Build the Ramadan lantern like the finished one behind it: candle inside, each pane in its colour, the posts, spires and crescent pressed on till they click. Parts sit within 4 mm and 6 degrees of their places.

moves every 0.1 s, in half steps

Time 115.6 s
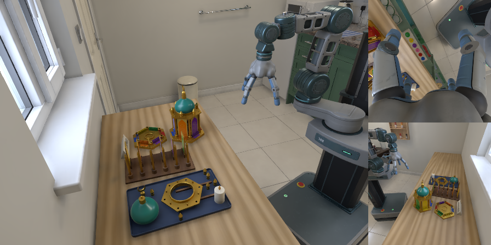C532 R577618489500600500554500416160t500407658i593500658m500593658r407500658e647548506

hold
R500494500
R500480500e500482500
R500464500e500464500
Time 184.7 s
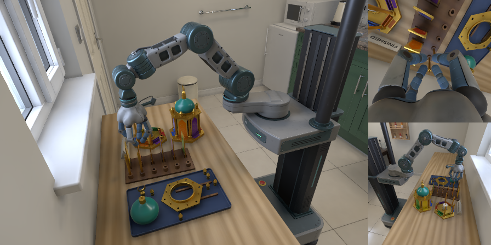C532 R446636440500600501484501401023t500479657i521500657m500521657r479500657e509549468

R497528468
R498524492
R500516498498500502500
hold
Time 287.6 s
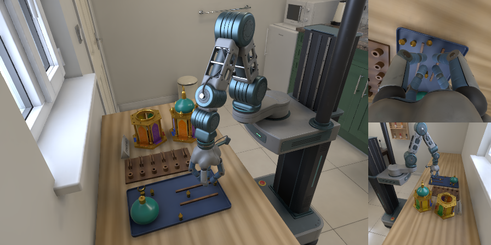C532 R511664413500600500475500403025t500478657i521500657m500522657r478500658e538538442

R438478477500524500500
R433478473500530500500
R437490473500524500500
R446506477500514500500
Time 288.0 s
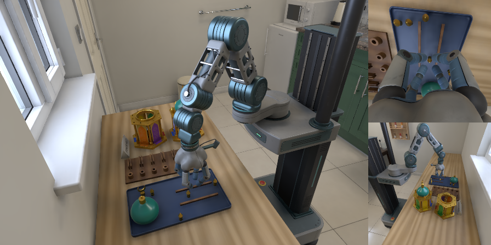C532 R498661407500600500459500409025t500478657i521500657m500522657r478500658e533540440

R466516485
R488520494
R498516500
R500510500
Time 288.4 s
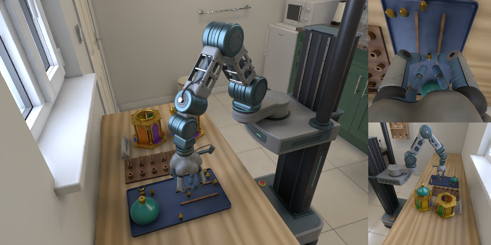C532 R495664406500600500458500409025t500478657i521500657m500522657r478500658e528544438

hold
hold
hold
R500500502500502500500
hold
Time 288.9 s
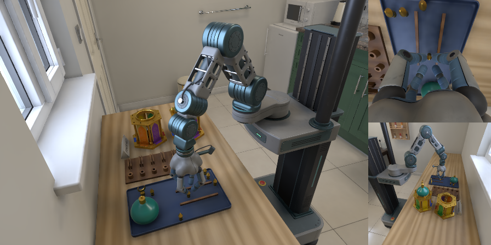C532 R495665406500600500457500410025t500478657i521500657m500522657r478500658e528544437

R500500500
hold
hold
R498516500
R496532500
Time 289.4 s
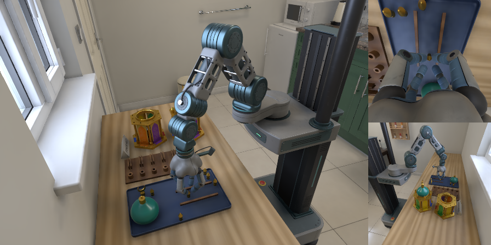C532 R494667406500600500457500410025t500478657i521500657m500522657r478500658e528545437

R496536500
R498530500
R500518500
hold
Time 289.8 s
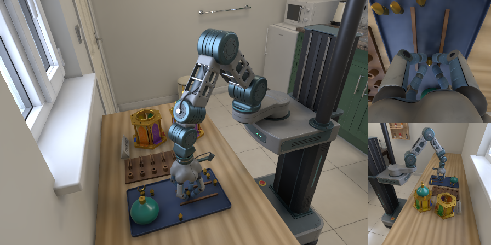C532 R494672406500600500457500410025t500478657i521500657m500522657r478500658e524548434

hold
Rt500505500i495500500m500495500r505500500
hold
Rt500505500i495500500m500495500r505500500
Rt500505500i495500500m500495500r506500500
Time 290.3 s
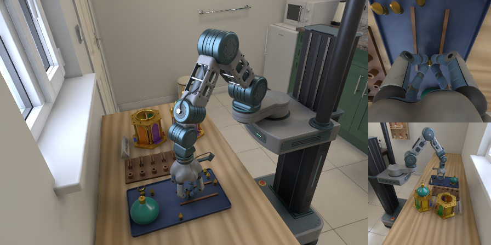C532 R494672406500600500457500410016t500483657i517500657m500518657r483500658e524548434

Rt500505500i495500500m500495500r505500500
Rt500505500i495500500m500495500r506500500
Rt500503498i495500497m500496497r505500497
Rt500507495i489500493m500489493r512500493
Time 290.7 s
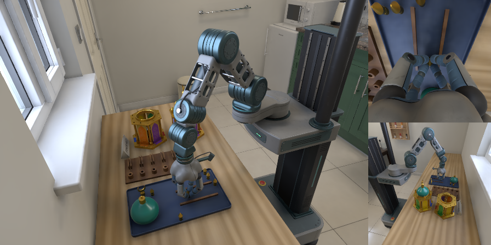C532 R494672406500600500457500410011t500485658i515500658m500516658r485500659e524548434

Rt500511493i482500489m500482489r518500488
Rr519500489
hold
Rr517500491
Rt500506497i489500494m500490495r511500494
Rt500503499i493500497m500495498r506500497
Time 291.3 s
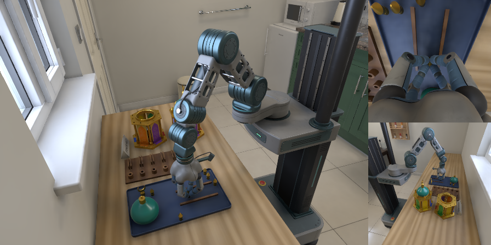C532 R494672406500600500457500410009t500486657i515500657m500514657r486500657e524548434

hold
R500498502
R498490504
R494478510i493500496m500494497
R483472528
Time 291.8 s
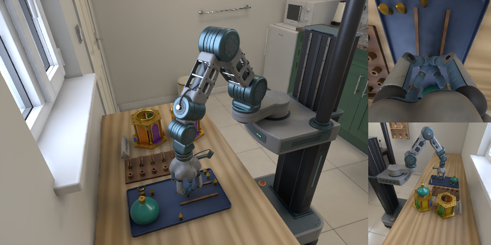C532 R493669407500600500457500410004t500488656i511500656m500511656r489500656e525547436

R469468545t500503499i495500498m500495498r505500498
R457466565t500503498i495500497m500495497r506500497
R451464575t500502501i499500502m500499502r502500502
R467476551
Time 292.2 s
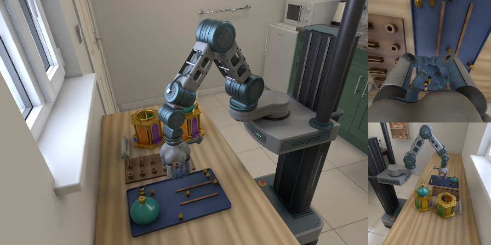C532 R484662421500600500457500410005t500488657i512500657m500512657r489500657e524543446

R488492518m500498501r503500501
Rt500505500i495500500m500495500r506500500
Rt500506499i494500499m500493499r506500499
R500500502t500503499i497500499m500497499r504500498
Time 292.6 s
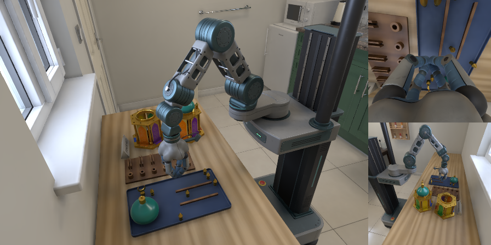C532 R483662422500600500457500410004t500489659i511500659m500512659r489500660e523543448

R504498494t500503498i496500498m500496498r505500497
R519492470t500499498i501500498m500500497r500500497
R533488449t500493498i507500498m500507498r493500498
R543494433t500490499i510500499m500510499r489500499
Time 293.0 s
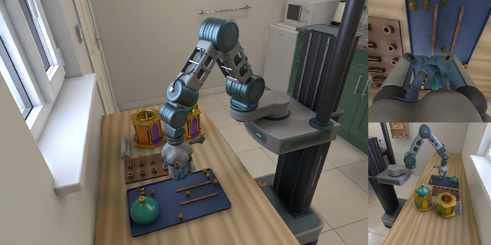C532 R488660414500600500457500410010t500485657i514500657m500514657r486500658e526542445

R541504435500502500500i509500500
R527518457
R512524480500500500500
R502520496
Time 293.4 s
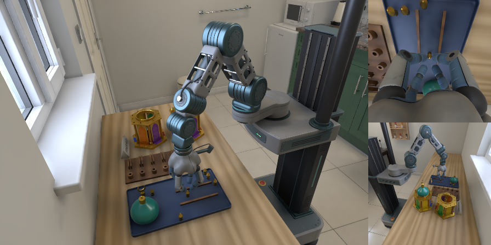C532 R493664406500600500456500410024t500478657i521500658m500522658r478500658e528544438

R500512500
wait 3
R500500500
hold
hold
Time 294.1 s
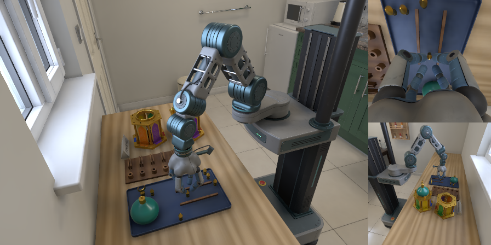C532 R493665406500600500456500410025t500478657i522500658m500522658r478500658e527544438

R500516500
R500532500
R500538500
R500532500
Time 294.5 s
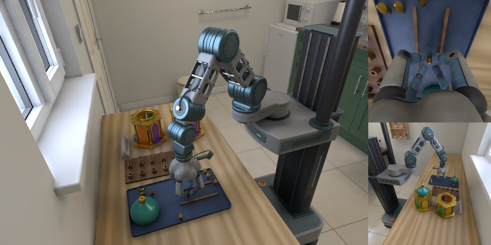C532 R493671406500600500456500410025t500478657i522500658m500522658r478500658e525547435

R500518500
hold
hold
Rt500505500i494500500m500494500r506500500
hold
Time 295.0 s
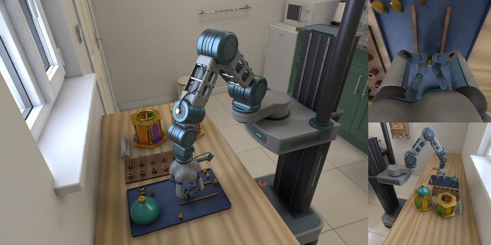C532 R493673406500600500456500410021t500480658i520500658m500520658r480500658e524548434

Rt500505500r506500500
Rt500505500i494500500m500494500r506500500
Rt500505500i494500500m500494500r506500500
Rt500501500i498500499m500498499r503500499
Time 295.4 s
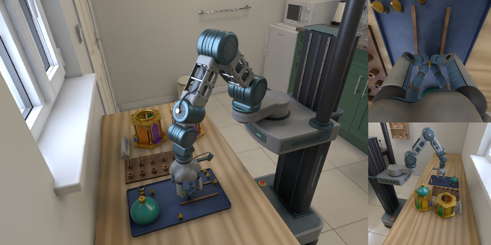C532 R493672406500600500456500410012t500484659i516500659m500515659r484500659e524548434

Rt500505497i491500495m500492495r509500495
Rt500509494i484500490m500485491r516500490
Rt500512493i480500488m500481489r520500488
Ri481500489r519500489
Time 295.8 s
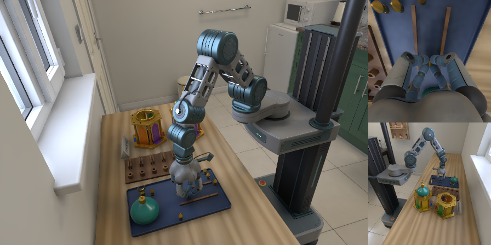C532 R493673406500600500456500410010t500485657i514500658m500514657r486500658e524548434

hold
hold
R498488504
R494476510
R483470528
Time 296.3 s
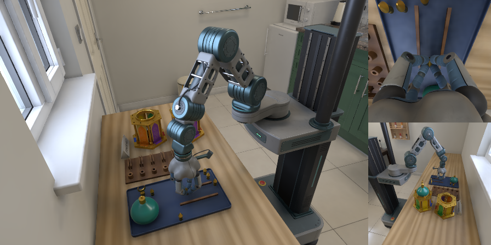C532 R492669408500600500456500410010t500485657i514500658m500514657r486500658e525547436

R471468545
R457464565
R448462579500502500500
R444464585
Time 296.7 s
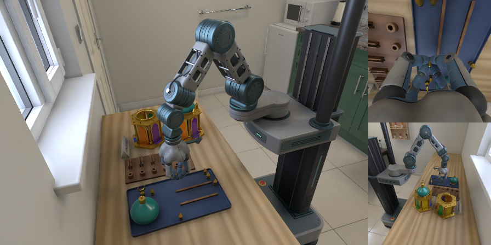C532 R483662422500600500456500410010t500485657i514500658m500514657r486500658e523543447

R444464583
R444464583500502500500
R444464583
R444464583500502500500
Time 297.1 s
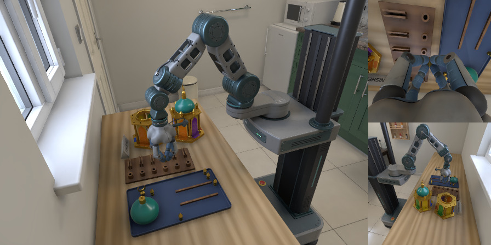C532 R471654440500600499455499411010t500485657i514500658m500514657r486500658e521541460

R444462583502502500500
R444462583502502500500
R444464583500502500500
R444464585500502500500
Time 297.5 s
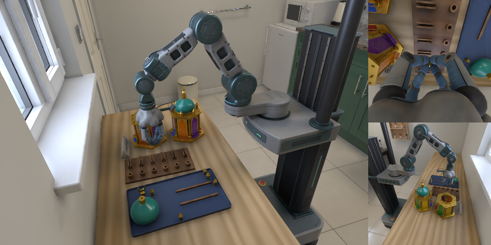C532 R460647455500600500454500411010t500485657i514500658m500514657r486500658e518541470

R444464585500502500500
R444464583500502500500
R444464583
R444464583502502500500
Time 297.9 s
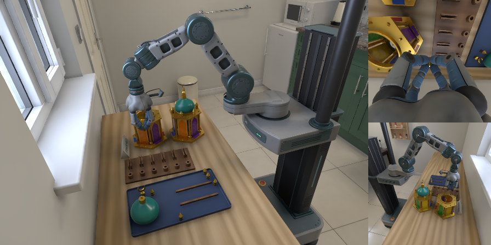C532 R446638475500600500453500412010t500485657i514500658m500514657r486500658e513543480

R444464583
R444466583500502502500
R446468583
R451480575500502500500
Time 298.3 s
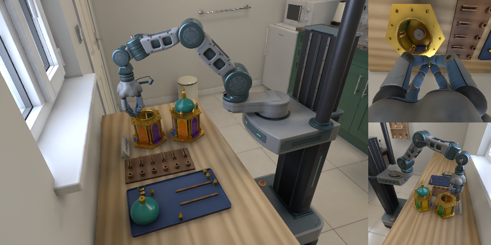C532 R434631493500600500451500413010t500485657i514500658m500514657r486500658e506549489

R459496561
R473514537
R490522516
R498518502
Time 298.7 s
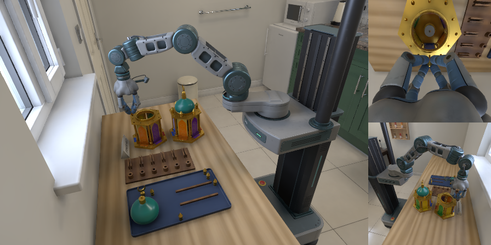C532 R430634500501600500451500413010t500485657i514500658m500514657r486500658e500555494

R498512500
hold
hold
hold
hold
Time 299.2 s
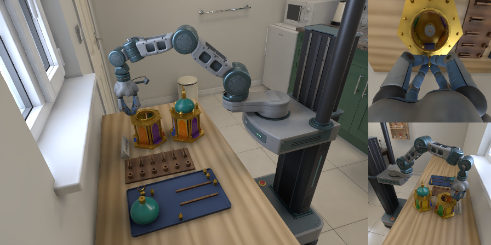C532 R430635500500600500451500413010t500485657i514500658m500514657r486500658e500555493

hold
R500502498
R502506496
R502510496
R500512498
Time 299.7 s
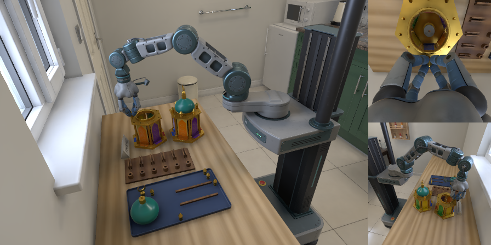C532 R430636499500600500451500413010t500485657i514500658m500514657r486500658e500555493

R498512500
R500512502
R500510500
R500508500
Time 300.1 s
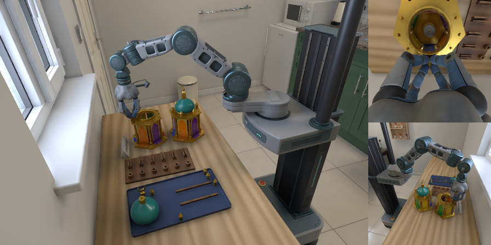C532 R430639499500600500451500413010t500485657i514500658m500514657r486500658e499556493

R500508500
R500510500
R500514500
R500518500
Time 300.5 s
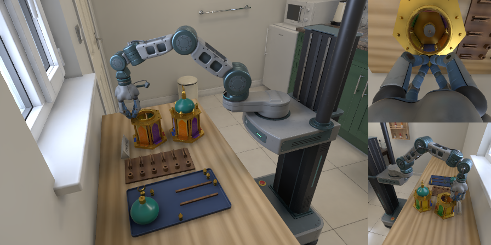C532 R430639499500600500451500413010t500485657i514500657m500514657r486500658e499556493

R500520500
R500524500
R500528500
R500530500
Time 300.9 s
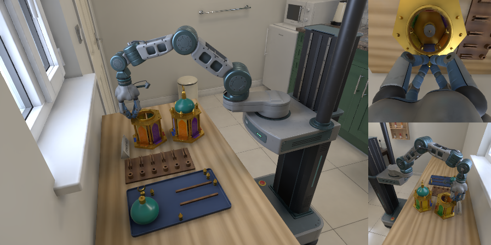C532 R430639499499600500451500413010t500485657i514500657m500514657r486500657e499556493

R500532498
R496504500500500500500
R498504500500500498500
hold
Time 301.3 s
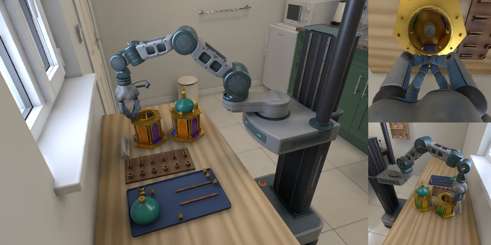C532 R430639499500600500451500413010t500485657i515500657m500514657r486500657e499556493

hold
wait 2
R498500500
hold
hold
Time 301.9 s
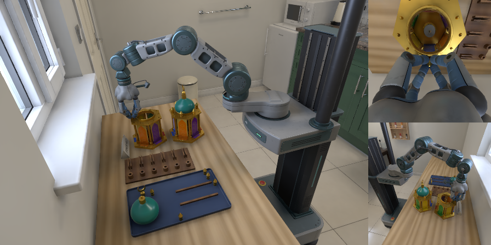C532 R430639500500600500451500413010t500485657i515500657m500514657r486500657e499556493

hold
R500500500
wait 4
Rt500506497i490500495m500491495r509500495
Rt500501500i499500500m500501500r499500500
Rt500498500i502500500m500502500r498500500
Rt500496500i504500500m500504500r496500500
Rt500494500i507500500m500506500r494500500
Rt500493500i507500500m500506500r494500500
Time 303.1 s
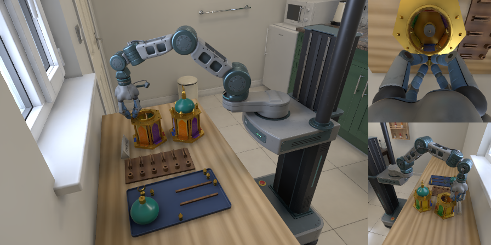C532 R429639499500600500451500413020t500480657i518500657m500519657r481500658e499556493

Rt500494500i507500500r496500500
Rt500495501i506500500
R500488500
R500466498t500500499i498500500m500497499r504500499
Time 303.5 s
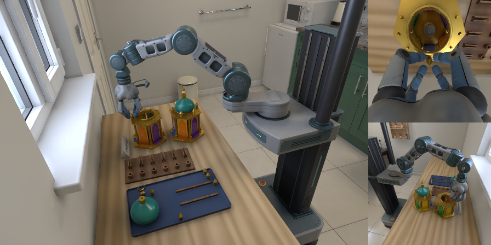C532 R429637499500600500451500413028t500475658i524500657m500522657r478500658e499555493

R506454494t500506497i489500496m500490495r511500495
R514458486t500511495i482500493m500483492r517500492
R531476473500498500500t500500501i499500500m500499500r501500500
R551500455t500501500i498500499m500498499r502500499
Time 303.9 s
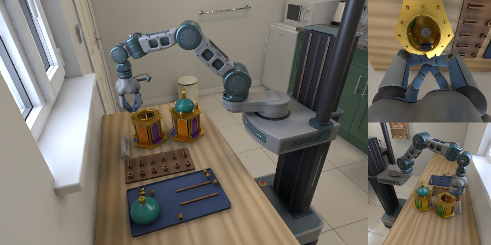C532 R434630495499600500451500413013t500481655i514500654m500513654r487500654e504551491

R565516441500496498500t500496504i510500505m500510505r489500505
R573522433500494498500t500498502i507500503r492500503
R577524429r492500503
R579524429500494500500
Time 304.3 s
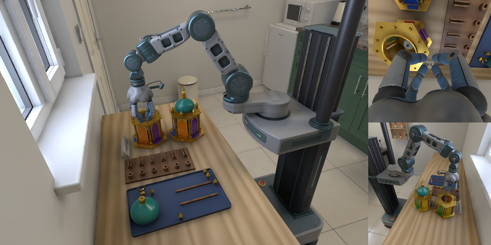C532 R450635481500600500454500411024t500478658i521500657m500521657r479500657e515542485

R579526429500494500500
R577526429500494498500m500501500
R577526429500494498500
R577524429500494498500
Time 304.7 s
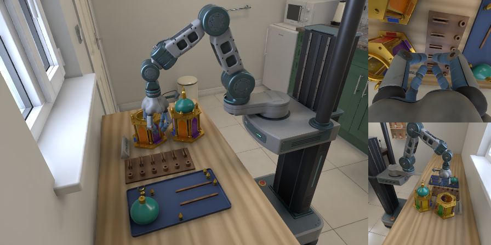C532 R467641466500600501458500409025t500478658i522500657m500522658r478500657e525536478

R577524429498492500500
R577524429498492500500
R577526429500494498500
R577526429500494498500
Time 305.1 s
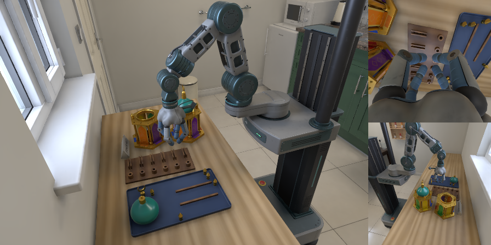C532 R484646451500600500463500407025t500478658i522500657m500522658r478500657e534534471

R577524429500492498500
R579524431500492500500
R579526429500494500500
R577524429500494498500
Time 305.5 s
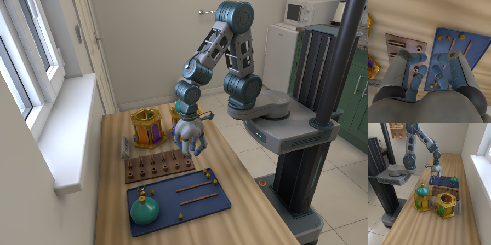C532 R501652436499600500468500405025t500478658i522500657m500522658r478500657e541533463

R577524429
R577526431498496500500
R571532435498496500500
R559540445
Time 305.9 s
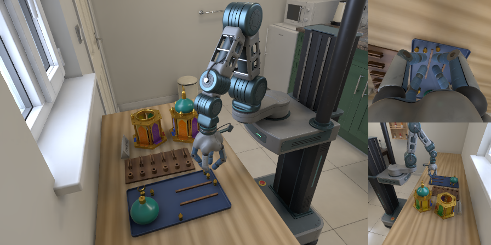C532 R517658422500600500471500404025t500478658i522500657m500522658r478500657e545533453

R541540463500498500500
R522534482
R508526494
R500516498
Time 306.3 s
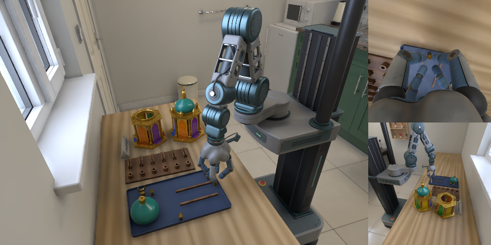C532 R521665419500600500471500404025t500478658i522500657m500522658r478500657e543535444

R498508500
hold
hold
R500500500
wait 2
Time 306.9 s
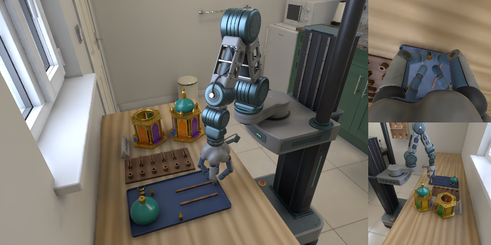C532 R521666419500600500471500404025t500478658i522500657m500522658r478500657e542536443

R500514500t500502499i497500499m500496499r503500499
R498528502t500506497i491500496m500491496r509500496
R498532502t500503499i497500499m500496499r504500499
R498528502t500506498i492500496m500492496r509500496
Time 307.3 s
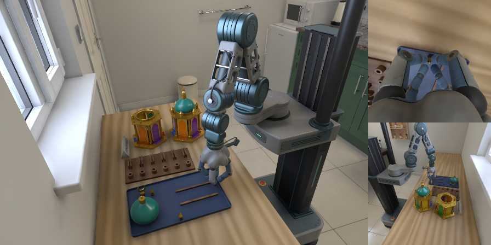C532 R520670419500600500471500404015t500482656i517500655m500516655r484500655e539538439

R500516500t500508497i489500494m500488494r512500494
Rt500497502i504500502m500504502r496500502
Ri506500504m500507504r493500504
Rt500496502i505500503m500505503r495500503
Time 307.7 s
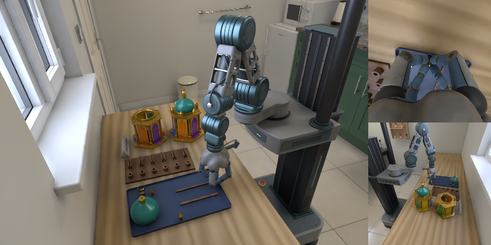C532 R520672419500600500471500404016t500482657i517500656m500516656r484500656e537539438

Rt500504498i496500498m500495498r505500498
Rt500507497i492500496m500491496r509500496
Rt500504501i497500501m500497501r503500501
Rt500497502i504500502m500503502r497500502
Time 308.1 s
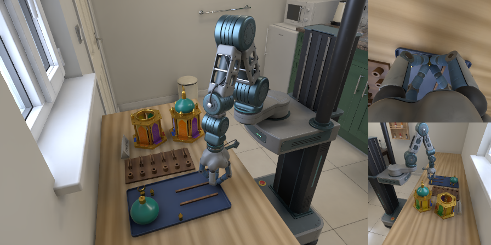C532 R520672419500600500471500404010t500485656i515500655m500514655r486500655e537539438

Rt500501499i498500499m500497499r503500499
Rm500496497r504500497
R500502500t500505498i493500497m500493497r507500497
hold
hold
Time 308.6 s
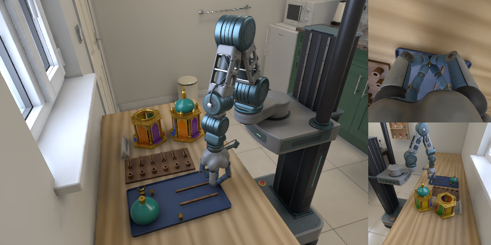C532 R521672419500600500471500404010t500485656i515500656m500513656r487500656e537539438

hold
R500488500i495500498
R500474502
R494460508500502500500
